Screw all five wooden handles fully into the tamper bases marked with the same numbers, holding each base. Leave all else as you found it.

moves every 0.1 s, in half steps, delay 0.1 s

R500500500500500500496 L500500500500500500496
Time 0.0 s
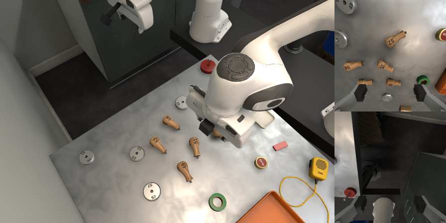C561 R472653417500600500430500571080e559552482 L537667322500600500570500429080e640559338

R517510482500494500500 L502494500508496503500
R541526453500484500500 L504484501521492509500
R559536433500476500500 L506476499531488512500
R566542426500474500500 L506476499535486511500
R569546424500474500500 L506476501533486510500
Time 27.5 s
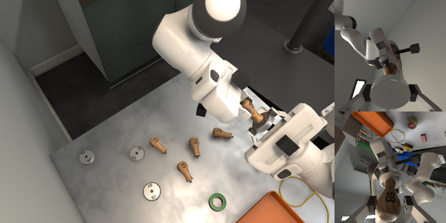C561 R554631319576544452519556580045e541556447 L561636314424456548438571467057e652557324

R500500500418454552500 L500498500582546448500
R500500500418454552500 L500500502582546448500
R500500500421454550500 L500500500579546450500
R500500500421454550500 L498498500579546450500
R502500500418454552500 L500498500581546450500
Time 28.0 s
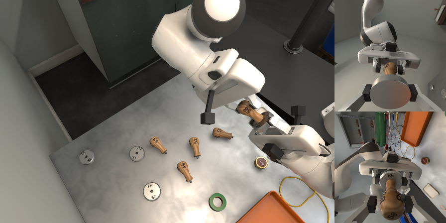C561 R554631319576544452455589511045e541556447 L561636314424457548486584553057e652557324

R500500500418454552500 L500498500581546450500
R500500500419454550500 L500500500581546450500
R500500500419454550500 L500500500579546450500
R500500502419454550500 L500498502579546450500
R500500500419454550500 L500498500582546448500
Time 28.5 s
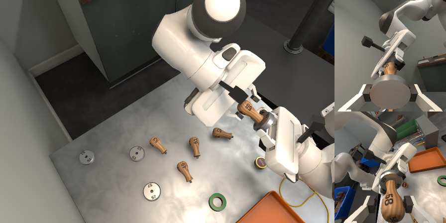C561 R554631319576544452437533430045e541556447 L561636314424456548548513587057e652557323

R500500500419454550500 L500498500582546448500
R500500500418454552500 L500498500581546450500
R500500502418456552500 L500498500581546450500
R500500500421456550500 L500500500581546450500
R500500500421454550500 L500500500579546450500
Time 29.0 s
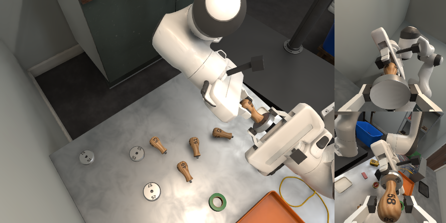C561 R554631319576544451475451416045e541556447 L561635314424456548564435542057e653557323

R498500500423456548500 L498500500575544452500
R500500500432460541482 L500498500568538459500
R502500500456474526500 L500498502544524474500
R500502500480490511500 L500500500520512487500
R500500500496498503500 L500498500
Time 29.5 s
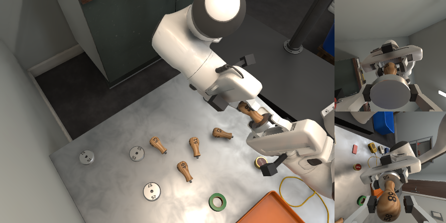C561 R554631319576544452524412459034e541556447 L561635314424456548537410476057e653557323

R500498498504502497500 L500500500496498503500
R500498500535520478500 L500500502465480522500
R500500500566538458500 L500500502434462542500
R502498500581546450490 L500500502419454550500
R500500498581546450500 L498500500419454550500
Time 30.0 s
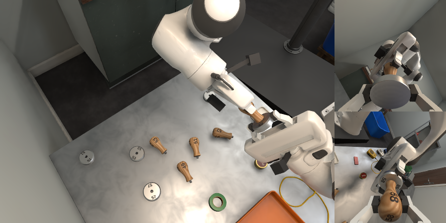C561 R554631319576544452488436424033e541556447 L561635314425455548560424524057e652557323

R502498500581546450500 L500500500419454550500e497498510
R502500500581546450500 L500500500419452550500
R500500500581546450500 L498500500419452550500
R500500500581548450500 L498500498419452548500
R500500500581548450500 L498500500419452548500
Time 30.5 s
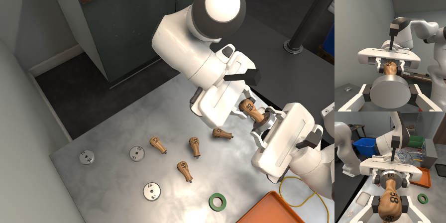C561 R554631319576544453442514420033e541556446 L561636314425456549557494582057e651557324

R500498500581548450500 L500498500421452550500
R500500500581548450500 L500500500420452552500
R500500500581548450500 L500500500420452552500
R498500500581548450500 L500498500419452550500
R498500498581546450500 L500498500419454548500
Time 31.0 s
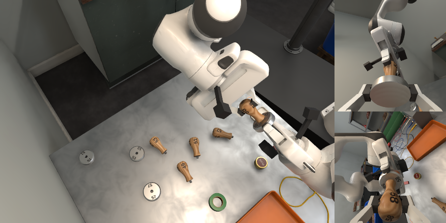C561 R554631319576544452450587500033e541556447 L561636314424455548492579561057e651557324

R498500500581546450500 L500498502419454548500
R498502498581546450500 L500500502419454550500
R500500500581546452500 L500500502417454549500
R500500498581546450500 L500500500417454549500
R502498500581546450500 L500500500419454548500
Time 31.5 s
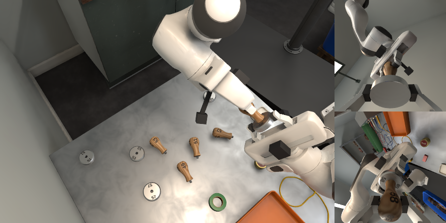C561 R554631319576544451505571571033e541556447 L561635314424455548443581485057e651557324

R502498500582544448500 L500500500419454550500
R502498500582544448500 L500500500419454550500
R500500500579546450500 L498500498421454550500
R502500502575544452500 L500498500423456548500
R502500502568536457512 L500498500432462543500
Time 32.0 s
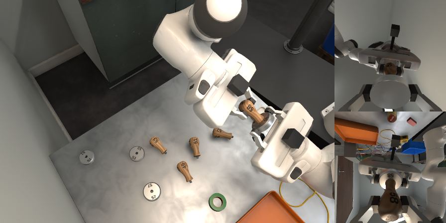C561 R554631319575544450562481576033e542556447 L561636314424457548447500415057e652557325

R502500500546522470500 L500500498456476528500
R502500500515506490500 L498500498
R502500500472482516500 L500498500528518484500
R500500500434462540500 L500498502566538458500
R498500500419452550500 L500498500579546450500
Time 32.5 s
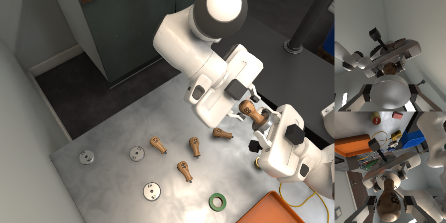C561 R554631319576544451559485579045e541556446 L561636314424456549444506418057e651557324

R500500502416452551500 L500498500581546450500
R500500500418454552500 L498500500582546448500
R500500500418454552500 L500500500580546448500
R498500500418454552500 L500498500579546450500
R498502500419454550500 L500498500579546450500
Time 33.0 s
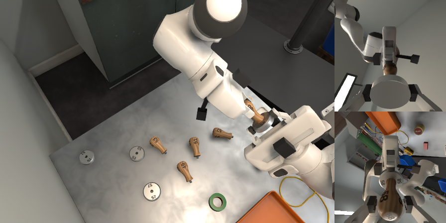C561 R554631319576544452505570571045e541556446 L561636314424456548443581484057e652557324

R500500500419454550500 L500498502582546448500
R500500500418454552500 L500498500582546448500
R500500502418454552500 L500498500579546450500
R500500500421454550500 L500498500579546450500
R500500500421454550500 L500500500581546450500
